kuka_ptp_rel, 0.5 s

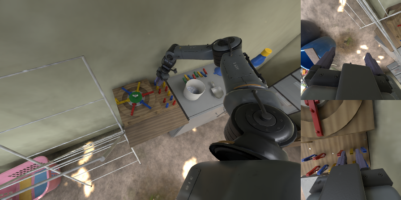R joints 71 70 -103 69 -47 22 35, 468 -540 93, 18 29 -94, 85 -53 0, 30. L joints 167 46 -126 128 -82 53 159, 320 250 554, 0 0 -100, 0 -100 0, 94. Torso joints 529. Base. Head -55 62. Camera 197 -53 835, 27 -39 -88, -82 -58 0

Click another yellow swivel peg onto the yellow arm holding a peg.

R: PTP_REL {A1 -5.28, A2 -3.83, A3 0.00, A4 -5.34, A5 5.02, A6 1.49, A7 0.42}
